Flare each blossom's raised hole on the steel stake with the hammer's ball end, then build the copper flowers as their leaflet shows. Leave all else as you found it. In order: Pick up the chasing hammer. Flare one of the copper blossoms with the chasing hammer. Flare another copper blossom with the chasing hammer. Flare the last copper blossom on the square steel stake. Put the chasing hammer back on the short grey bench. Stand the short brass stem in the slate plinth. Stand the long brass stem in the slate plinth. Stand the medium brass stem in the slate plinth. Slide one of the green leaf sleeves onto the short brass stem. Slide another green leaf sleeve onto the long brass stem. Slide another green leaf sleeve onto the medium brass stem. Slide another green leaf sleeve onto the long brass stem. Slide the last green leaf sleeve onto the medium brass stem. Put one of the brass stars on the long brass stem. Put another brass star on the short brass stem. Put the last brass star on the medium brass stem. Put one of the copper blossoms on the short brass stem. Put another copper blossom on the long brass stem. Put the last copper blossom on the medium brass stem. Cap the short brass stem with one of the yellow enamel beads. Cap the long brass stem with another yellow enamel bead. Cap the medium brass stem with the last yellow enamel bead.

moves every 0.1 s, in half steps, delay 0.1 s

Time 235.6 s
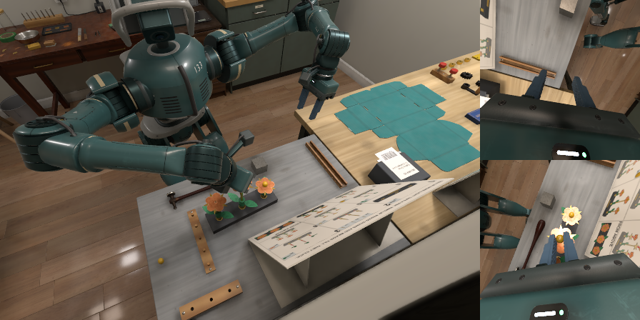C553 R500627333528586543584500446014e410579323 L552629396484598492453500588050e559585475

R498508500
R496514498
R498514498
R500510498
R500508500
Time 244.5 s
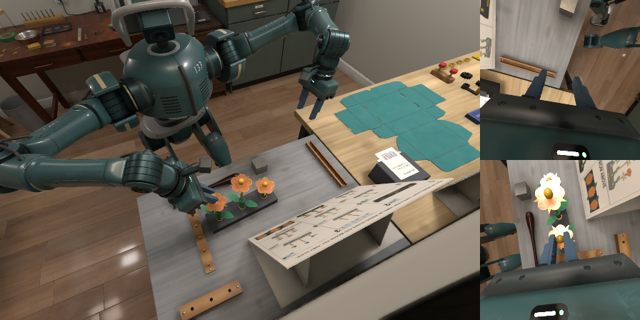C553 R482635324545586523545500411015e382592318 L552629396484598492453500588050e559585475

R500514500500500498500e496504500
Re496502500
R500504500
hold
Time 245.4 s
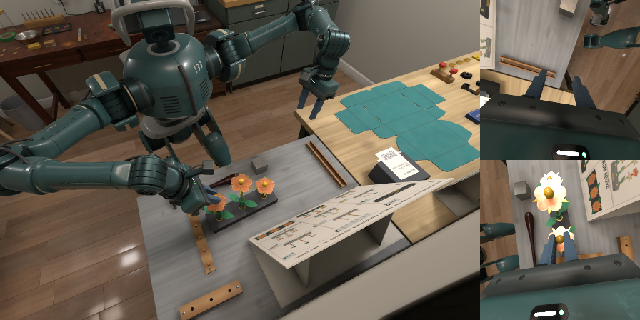C553 R482637324546586523545500411015e382593318 L552629396484598492453500588050e559585475

R500510500
R500508500
R500510500
R500510500
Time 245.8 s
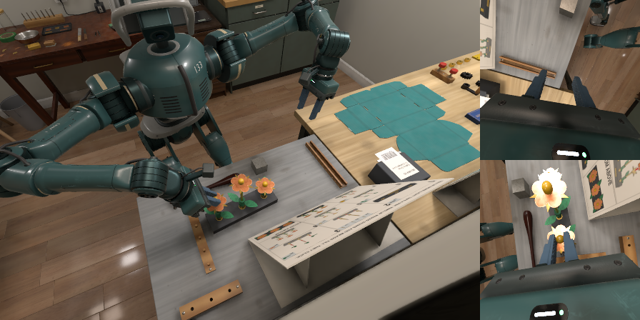C553 R482640324546586523545500411015e381594318 L552629396484598492453500588050e559585475

R500510500
hold
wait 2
R498504500
R498502500500500502512
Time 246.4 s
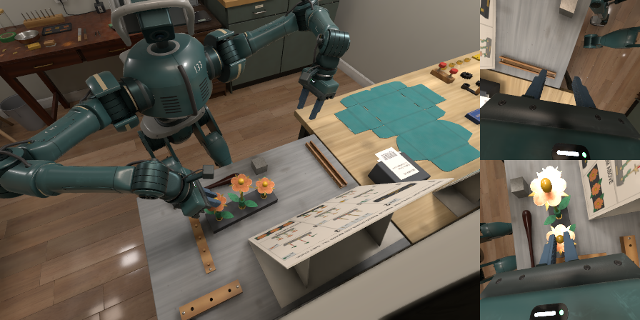C553 R482641324547585523545500411015e381594318 L552629396484598492453500588050e559585475

hold
R500500500500500500500
hold
hold
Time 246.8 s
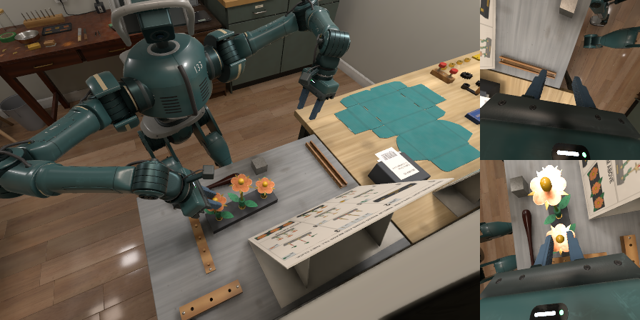C553 R482641324546586523545500411027e381594318 L552629396484598492453500588050e559585475

R500496500
R500488500
R500480500498500506500
R500476500493500514473
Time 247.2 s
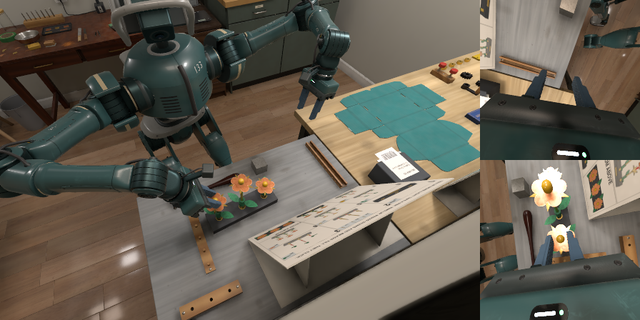C553 R481639324546586523545500411027e381594318 L552629396484598492453500588050e559585475

R500484500487500527500
R498496500480500541500
R498500498478500543500e573446513
R498502498480500537500
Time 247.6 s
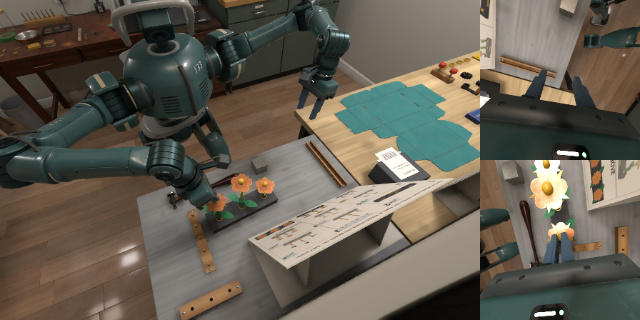C553 R481637323520597511545500411000e394583320 L552629396484598492453500588050e559585475

R498504498485500529500
R498506498489500520500
R498508500
R498510500498500502500
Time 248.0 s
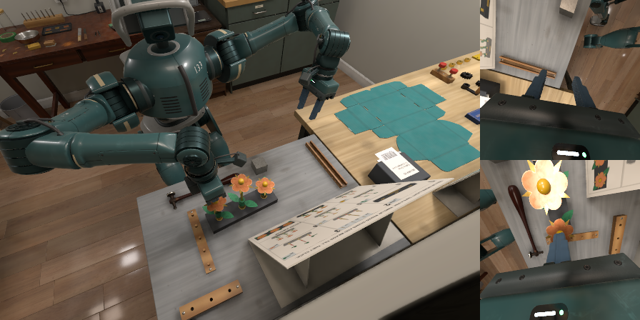C553 R481637323505600502545500411000e402580321 L552629396484598492453500588050e559585475

R500512500
R500514500
R500516502
R500520500
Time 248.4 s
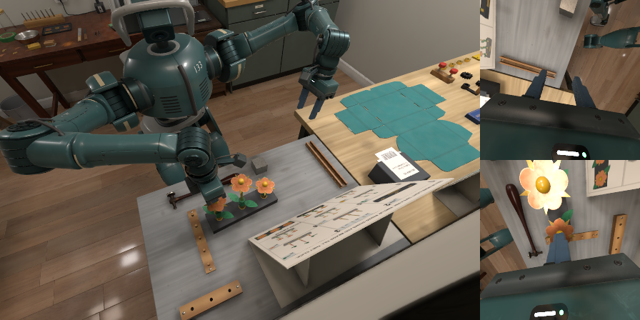C553 R481638323506600501545499411000e402580321 L552629396484598491453500588050e559585475

R500522500502500502500
hold
hold
R500514500
R500504500
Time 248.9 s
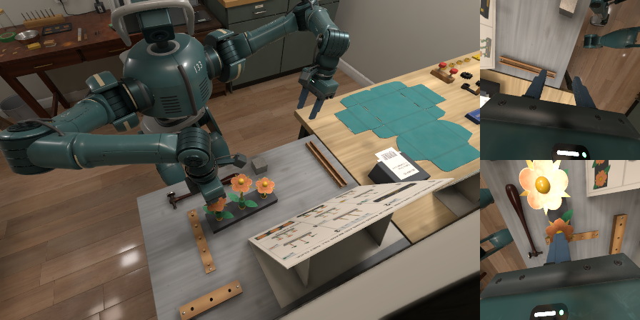C553 R481639323505600502545499411000e402580321 L552629396484598491453500588050e559585475

R498486500
R490464500500502498540
R456448490498514494540
R419448478498526490540
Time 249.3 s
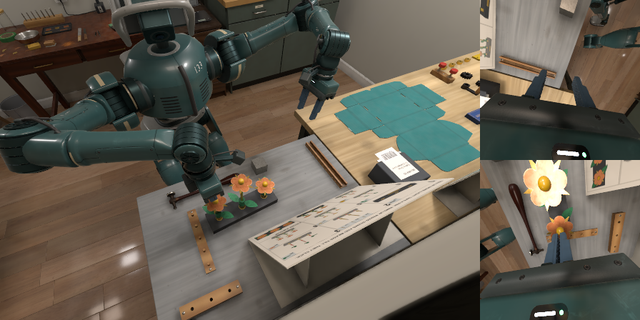C553 R479634323506600502543499410008e401579322 L553629396484598492453500588050e559585475

R399462469501534484538e375506512
R393474469501538482500
R391482469501540482500
R389488469503540482500
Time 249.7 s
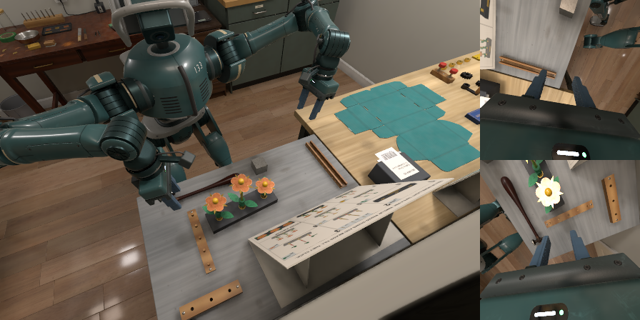C553 R454625315520598497513495401048e369584326 L552629396484598492453500588050e559585475

R389496469505540482500
R391502469505540482500
R403508471505532486500
R421514476504522490500
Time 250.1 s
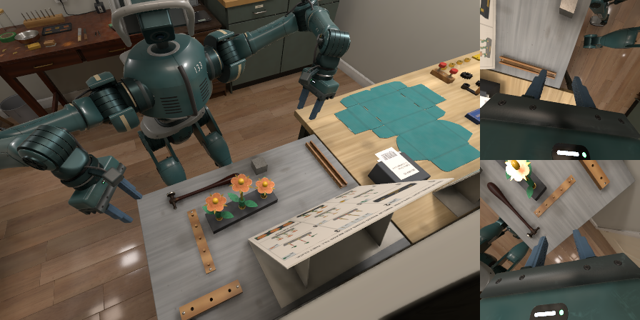C553 R433625310531595494487497401050e350596332 L552629396484598492453500588050e559585475

R449520484504512496500
R472520493
R490512498500502500500
R498504500
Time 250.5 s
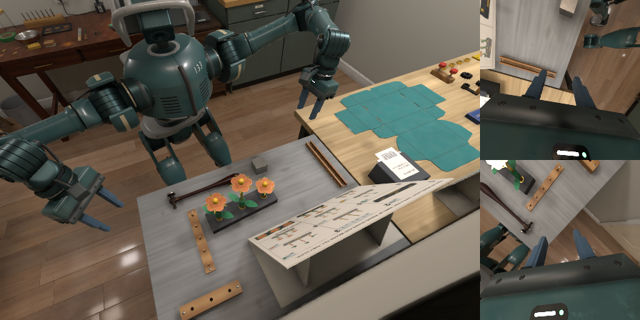C553 R423629307534594493479500402050e341607339 L552629396484598492453500588050e559585475

hold
hold
hold
hold
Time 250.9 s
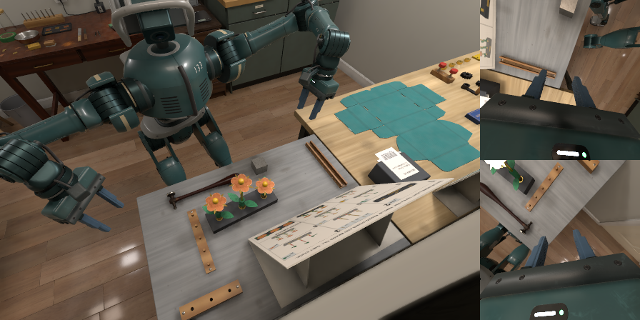C553 R423629307534594493479500402050e341608339 L552629396484598492453500588050e559585475

hold
hold
hold
hold
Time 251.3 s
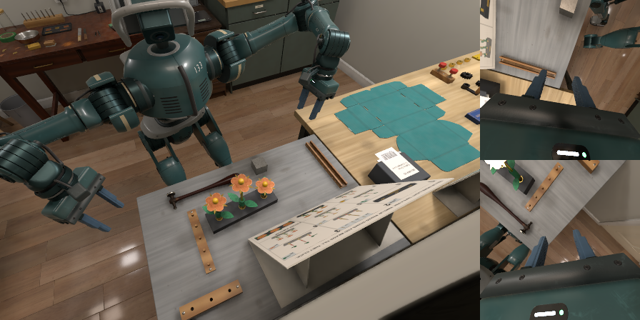C553 R423629307534594493479500402050e341607339 L552629396484598492453500588050e559585475

done
